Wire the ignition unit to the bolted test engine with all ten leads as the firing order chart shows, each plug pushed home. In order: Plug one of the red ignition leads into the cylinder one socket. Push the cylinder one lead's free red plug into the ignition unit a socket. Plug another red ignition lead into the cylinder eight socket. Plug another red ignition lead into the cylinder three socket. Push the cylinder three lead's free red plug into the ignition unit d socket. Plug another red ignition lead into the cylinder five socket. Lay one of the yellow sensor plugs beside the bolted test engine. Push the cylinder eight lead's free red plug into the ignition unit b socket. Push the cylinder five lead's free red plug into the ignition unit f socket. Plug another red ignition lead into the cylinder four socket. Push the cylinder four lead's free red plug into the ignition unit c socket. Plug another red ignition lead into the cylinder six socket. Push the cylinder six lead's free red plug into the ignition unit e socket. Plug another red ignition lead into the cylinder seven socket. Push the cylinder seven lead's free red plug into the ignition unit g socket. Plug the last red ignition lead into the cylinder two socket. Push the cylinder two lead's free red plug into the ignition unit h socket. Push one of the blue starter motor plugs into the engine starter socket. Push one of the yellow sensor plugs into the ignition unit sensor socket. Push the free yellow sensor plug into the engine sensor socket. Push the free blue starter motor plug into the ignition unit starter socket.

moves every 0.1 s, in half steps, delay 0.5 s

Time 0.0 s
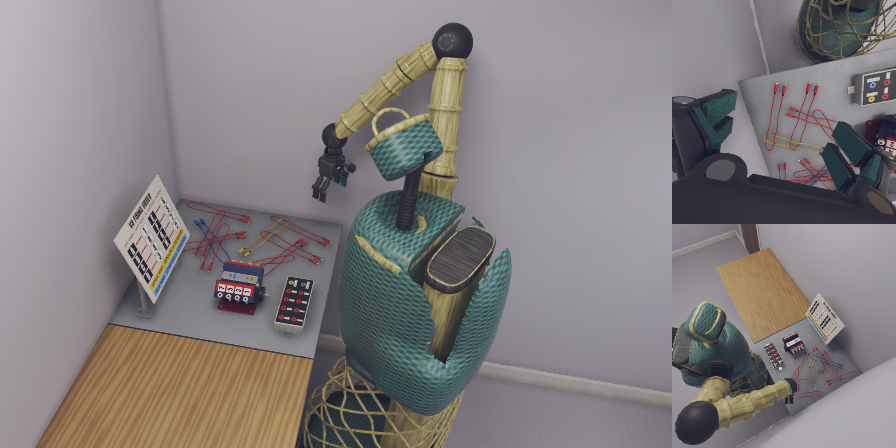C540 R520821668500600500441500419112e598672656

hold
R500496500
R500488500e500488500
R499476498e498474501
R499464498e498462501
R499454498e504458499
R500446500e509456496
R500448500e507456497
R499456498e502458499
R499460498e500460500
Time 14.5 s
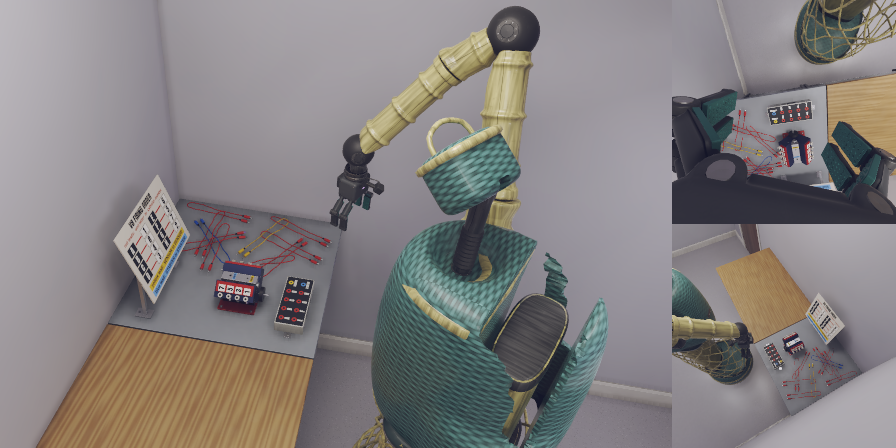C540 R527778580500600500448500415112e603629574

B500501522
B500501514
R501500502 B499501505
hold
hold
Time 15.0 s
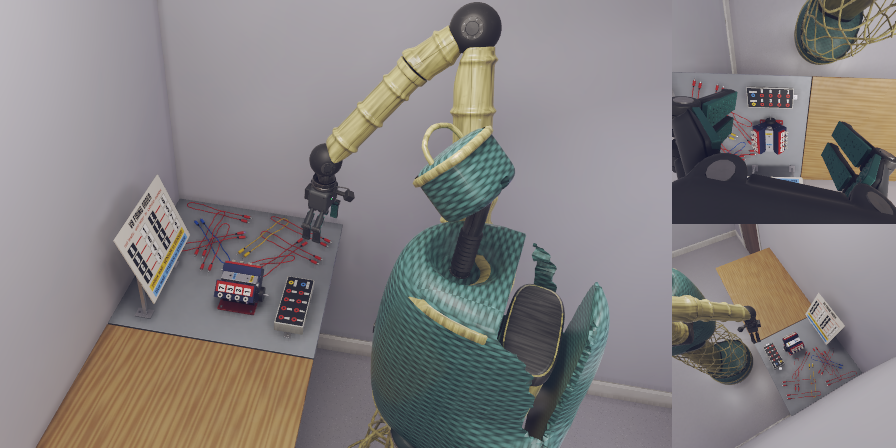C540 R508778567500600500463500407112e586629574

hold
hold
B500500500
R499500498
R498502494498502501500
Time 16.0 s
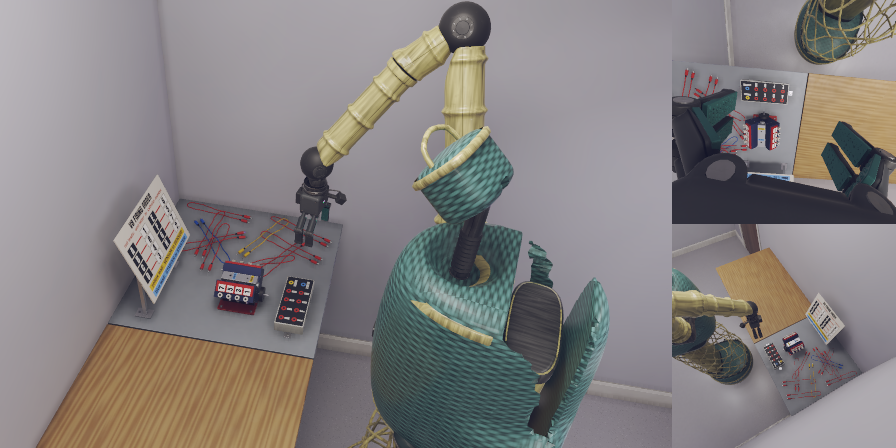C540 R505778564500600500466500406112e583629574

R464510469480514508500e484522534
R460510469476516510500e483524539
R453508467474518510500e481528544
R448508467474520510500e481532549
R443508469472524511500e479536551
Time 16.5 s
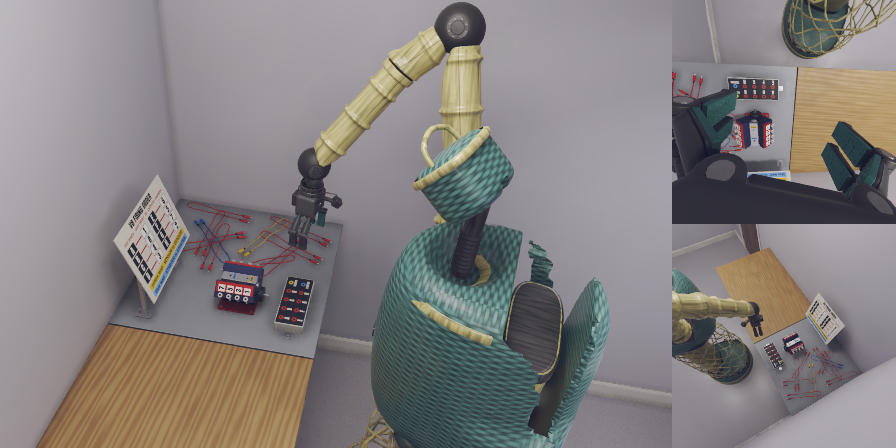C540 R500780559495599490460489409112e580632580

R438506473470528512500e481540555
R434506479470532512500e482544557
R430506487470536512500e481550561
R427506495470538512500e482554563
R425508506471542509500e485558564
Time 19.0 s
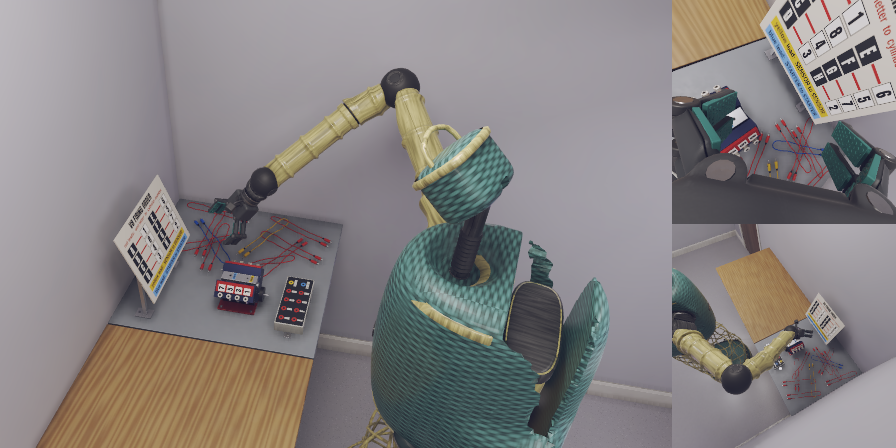C540 R434818610446584502457470585112e562705639

R531534563491528478500e497538508
R532530554492526480500e498534507
R531526546490524480500e500532506
R530524538491520482500e498530505
R528520532492518484500e500526504
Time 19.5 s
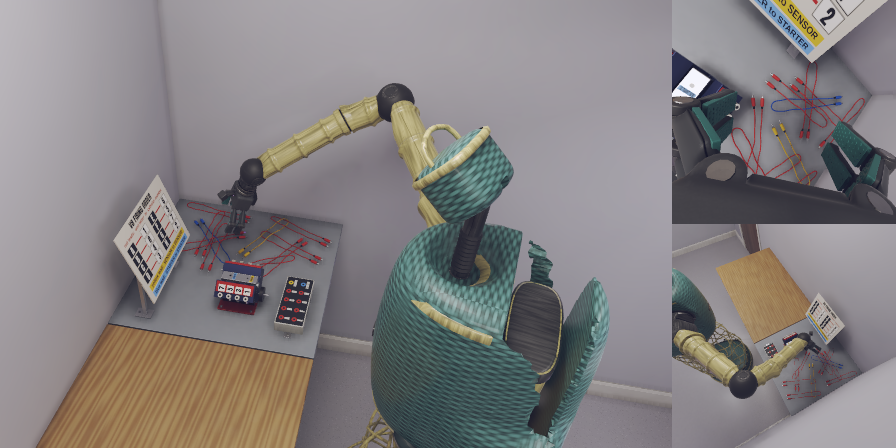C540 R439830636470595512484483597112e561718642

R525516525490514487500e499520503
R523514519491512488500e501516502
R519508514494510490500e501514502
R515506511494508491500e501512502
R512506508496506495500e501510502
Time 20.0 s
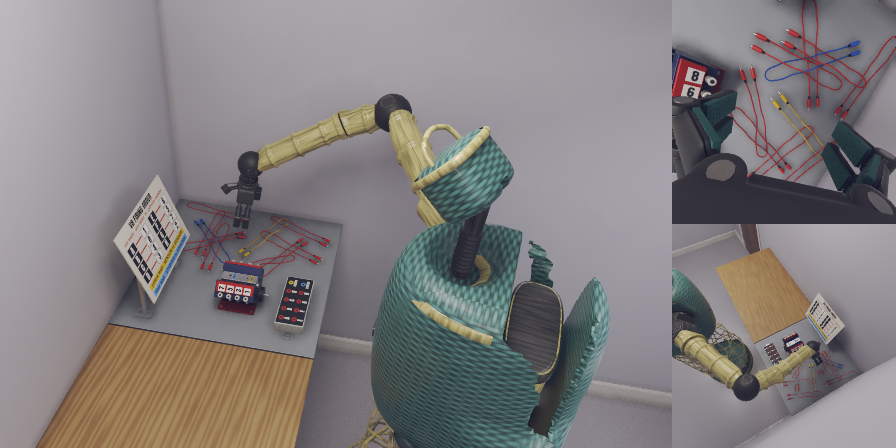C540 R447838649489599507503493600112e561727644

R506502504e503504501
Re500500500
hold
hold
hold
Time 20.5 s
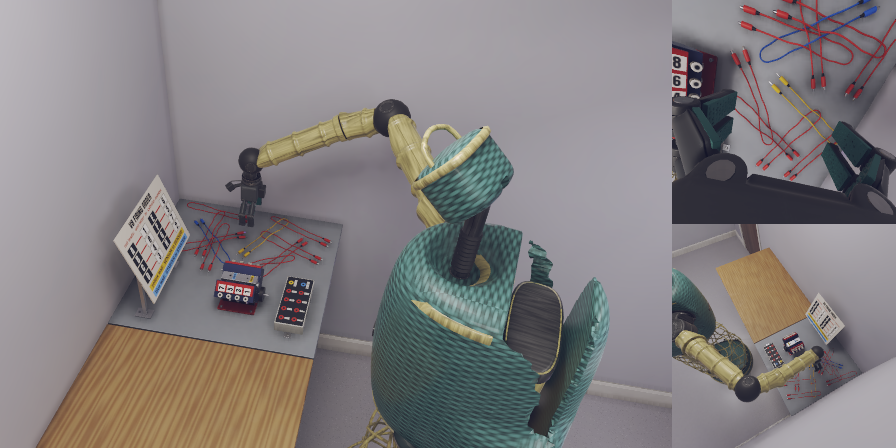C540 R453841653499600500513500599112e561730645

hold
hold
hold
R501498497
hold
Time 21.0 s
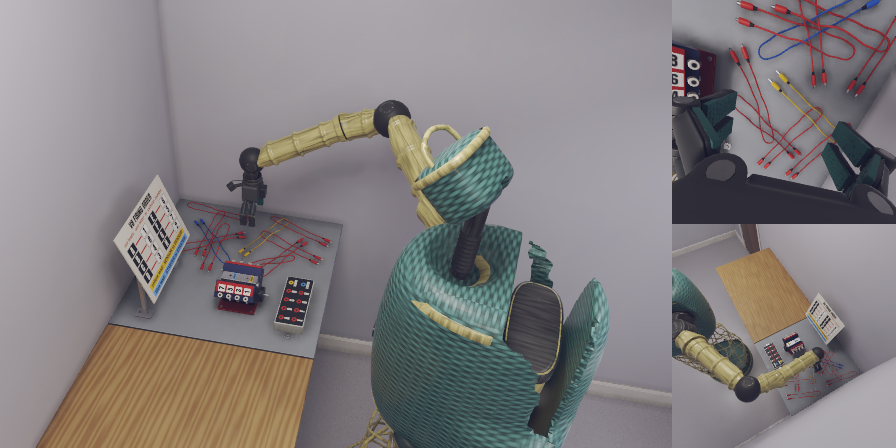C540 R453841654499600500514500599112e562730645

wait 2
R499500496499510498500
R498502494499520498500
R494506491500536500500
R493510488500552500500
R492512484500564500500
R491514482500574500500
R491516482500578500500
R489516483500578500496
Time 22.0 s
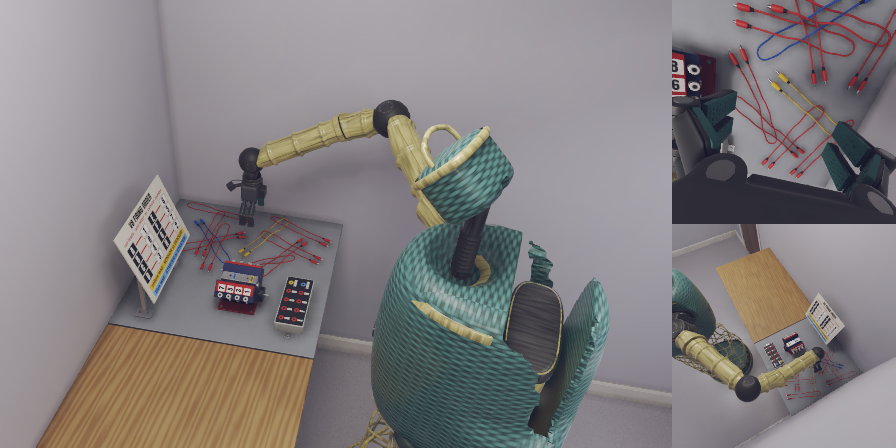C540 R453842653500600500524500597112e560730644

R488516481500578500500
R487518479498578501492
R487522477498578501500e480504493
R486522475500578500492
R486524475499578498500
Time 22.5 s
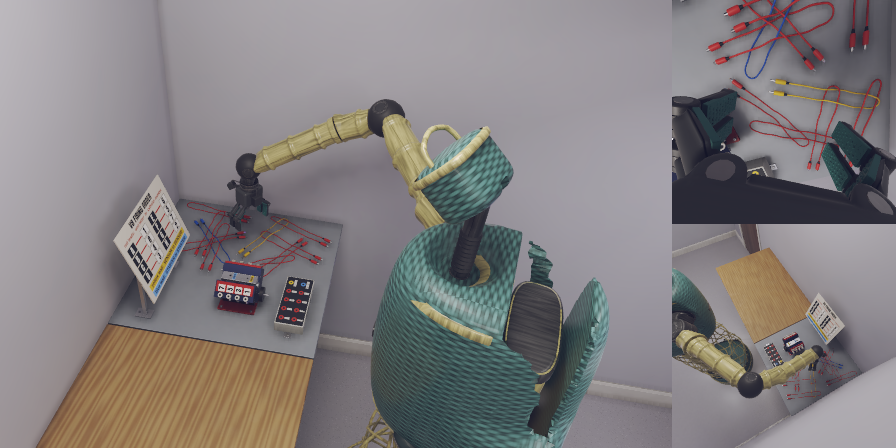C540 R451846649500600500578500563112e555729642

R486524475499578498493
R486524475500578500500
R486522475500578500489
R485526474500576500500
R482532471500572500486
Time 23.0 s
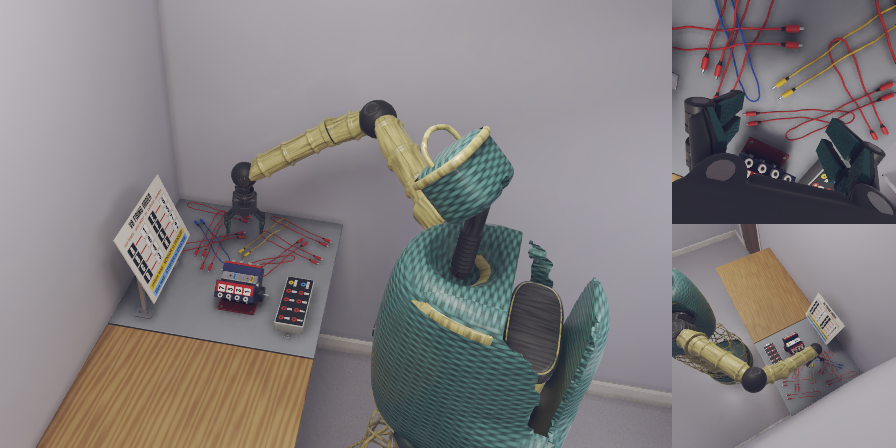C540 R447852644500600500600500494095e547729640

R479542468500562500500
R478552466500550500491
R484556470500532500500
R487554477500518500500
R495542487500508500500
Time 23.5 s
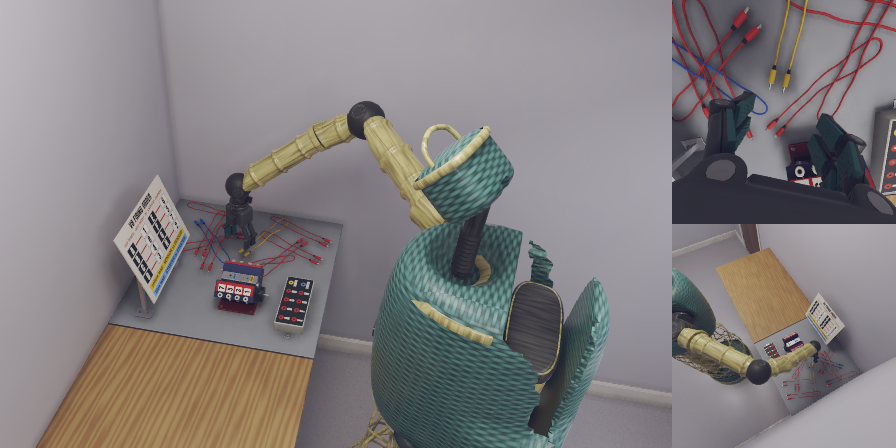C540 R443859637500600500571500430076e538729635

R500526496
R500510500
R500502500
hold
hold
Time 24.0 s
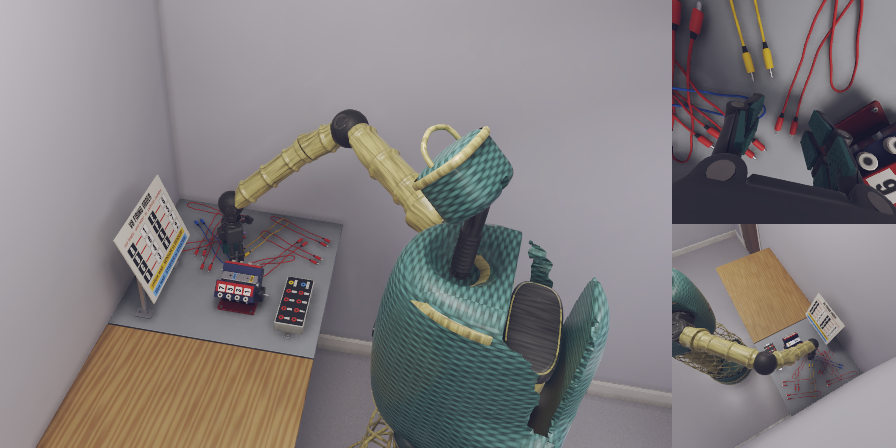C540 R438873630501600500543499410060e527735630

R504502505505500491482
R510504513509498484464
R510506515510498481500
R510506515510498481500
R506504509508500488500
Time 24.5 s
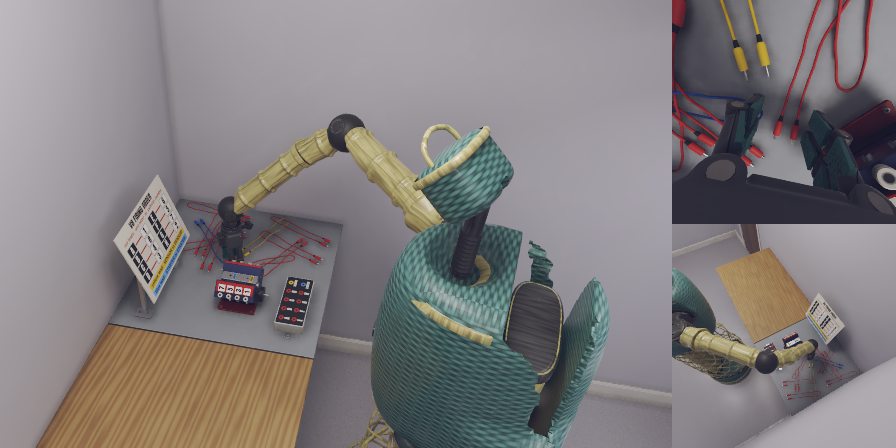C540 R438876630501600500543499410060e527737630

R503500503
hold
hold
R499500498
R499504498499498498500
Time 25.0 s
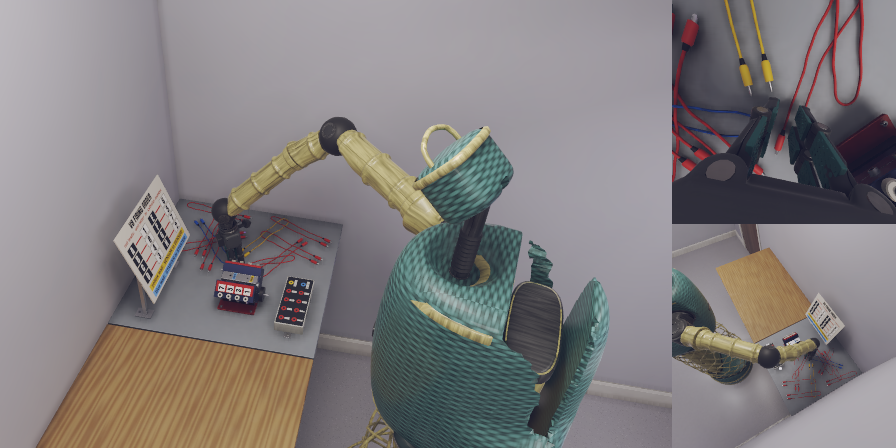C540 R441877634515599507544500410024e520738625

R500508500
R502510499
R502508499
R502508499
R503510501
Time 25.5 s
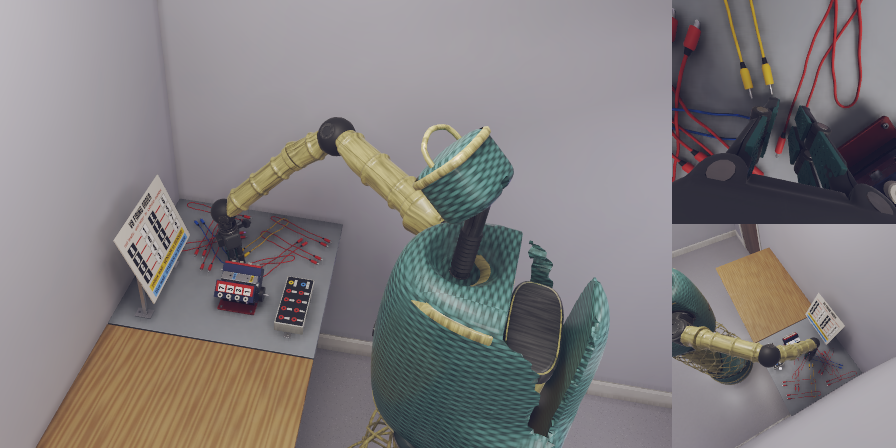C540 R441877634515599508544500410024e520738625

R503510501
R502510499
R500498500
R500498500
hold
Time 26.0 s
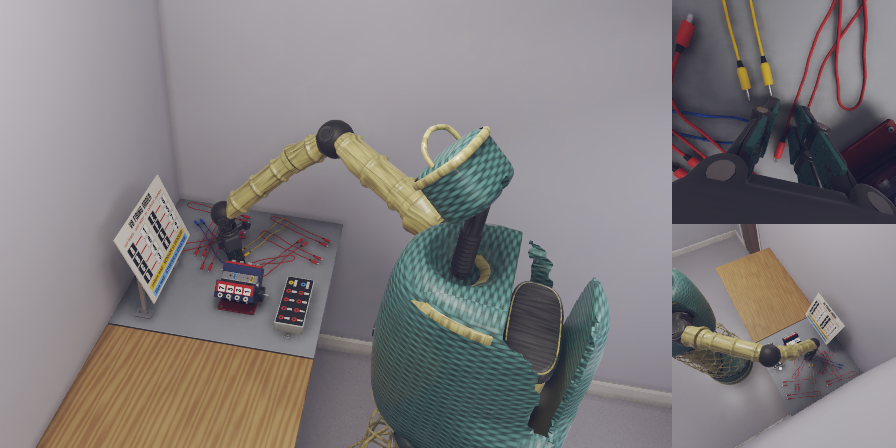C540 R441880634516598508545500411024e519740625

hold
hold
hold
R503500492
R507500484
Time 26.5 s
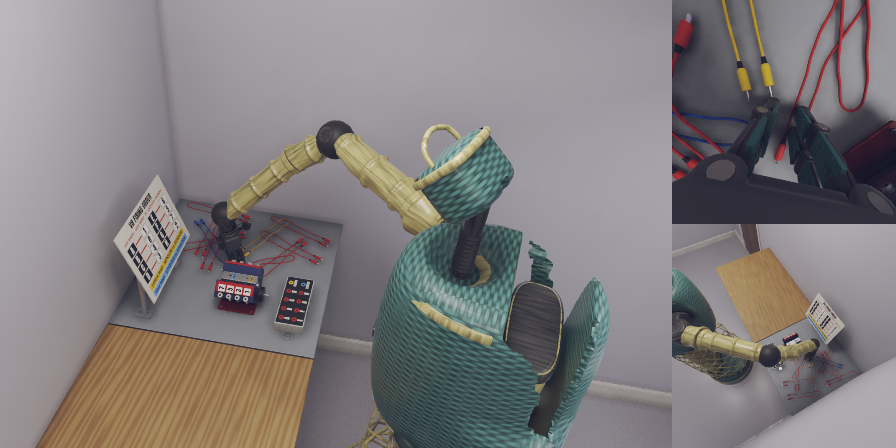C540 R441880634515598508545500411024e519740625

R508498482
R509496484
R504492490
R500488496498500501536
R488480498495500509500
R479474495491500516500
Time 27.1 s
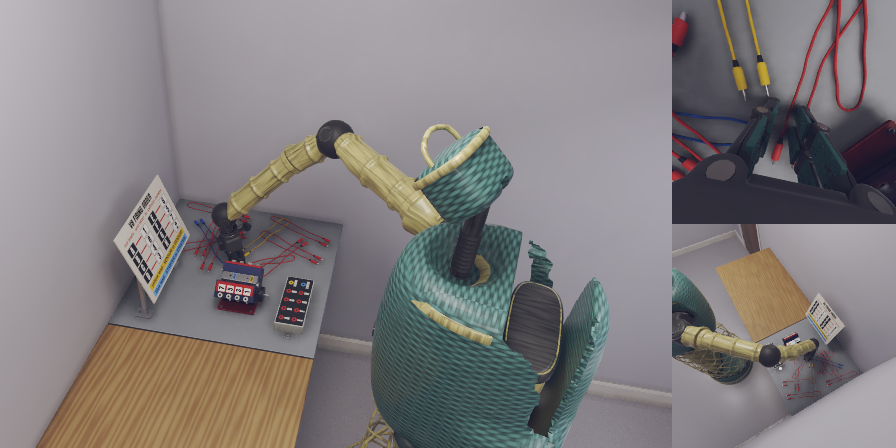C540 R442881633516598508545500411024e519739625

R474478495491500521500
R477490496490500519500
R484496498494500511500
R494500500498500505500
R499500498
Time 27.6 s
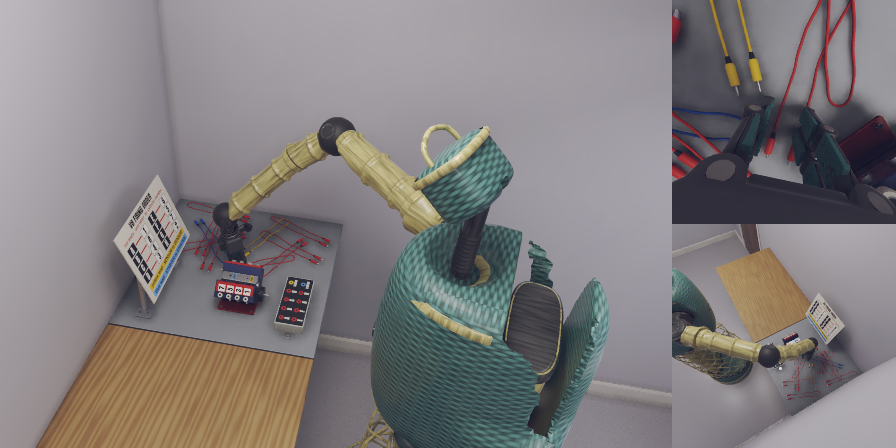C540 R441878631511599505545500411057e523736627

hold
hold
hold
R500502500500500500462
R500506500
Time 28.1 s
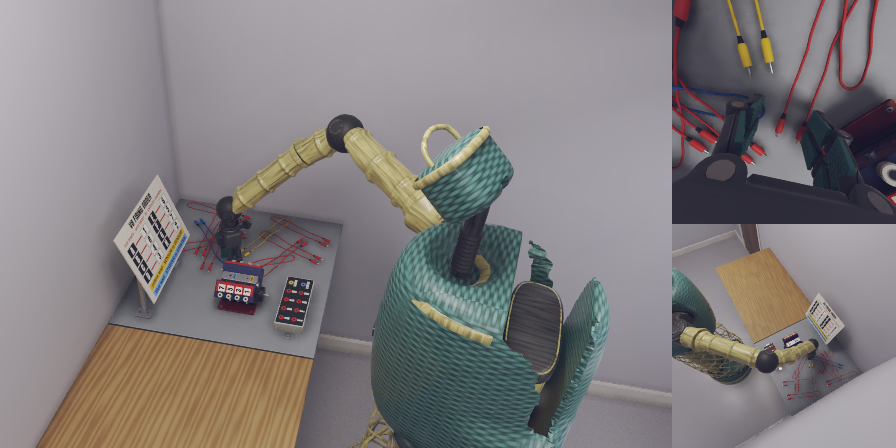C540 R437876630500600500545500411060e526737630

R501508497
R501508497
R500508500
R500510500
R501510497
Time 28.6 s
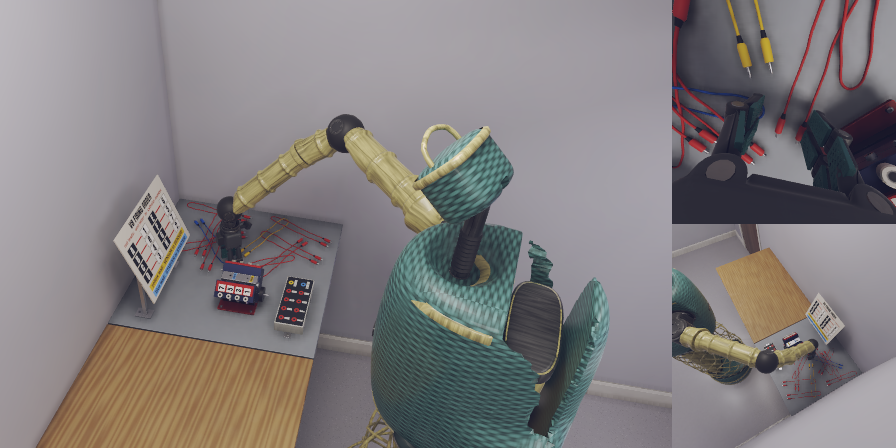C540 R437876630500600500545500411054e526737630

R499508498
R500508500
R500510500
R502510499
R501510497
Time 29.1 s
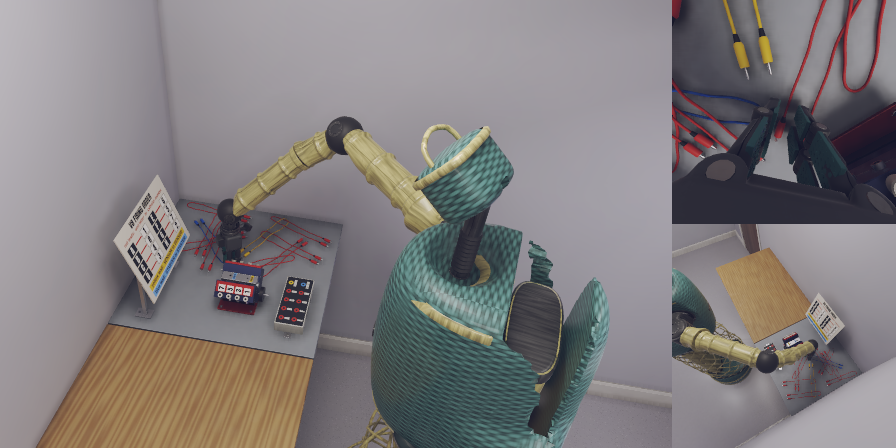C540 R437879630500600500545500411022e526739629

R499510498
R499498498
hold
R500500500
hold
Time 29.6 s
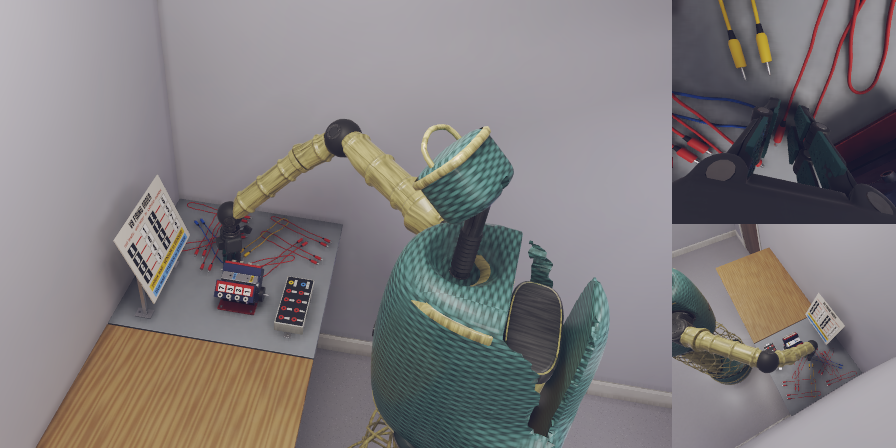C540 R437882630500600500545500411022e525741629

hold
hold
R500498500500500500478
hold
hold
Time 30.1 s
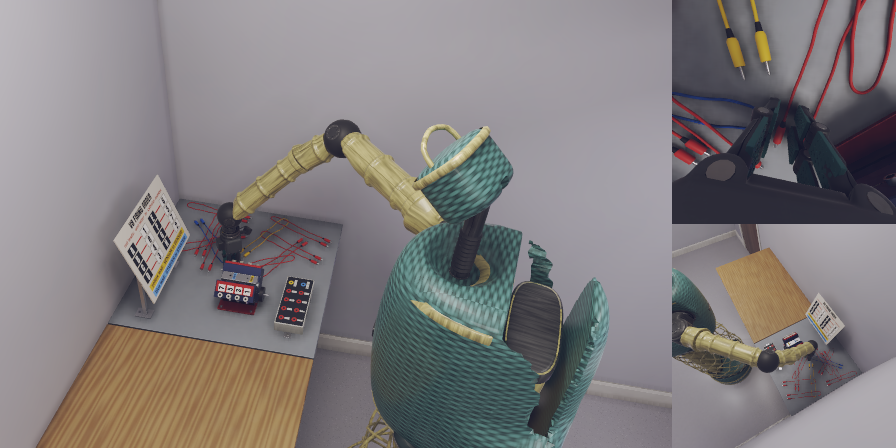C540 R437882630500600500545500411022e525741629

hold
hold
R499500498
hold
hold
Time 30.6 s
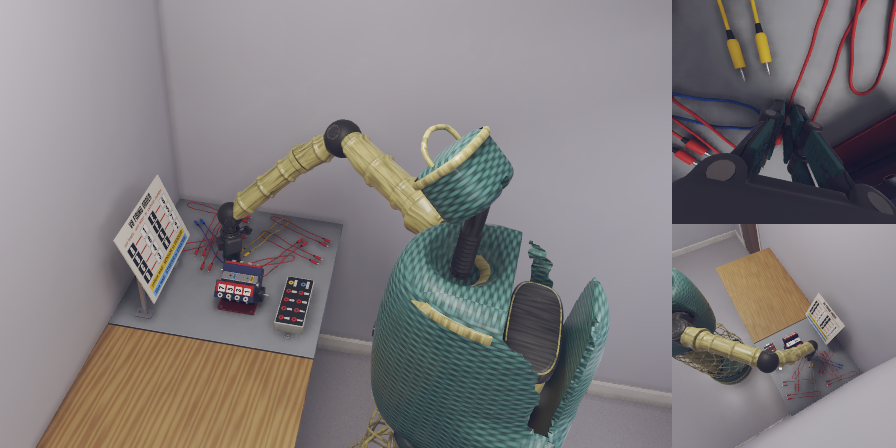C540 R437882630500600500545500411010e525741629

hold
hold
R501490497
R502480499
R508460503
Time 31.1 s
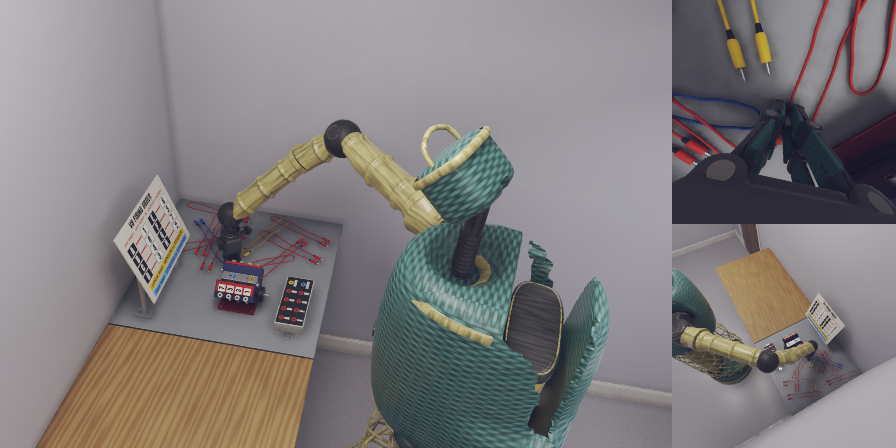C540 R437882630500600500545500411010e525741629

R516440507
R528418510
R540404514
R545392516
R545386515
R526384507
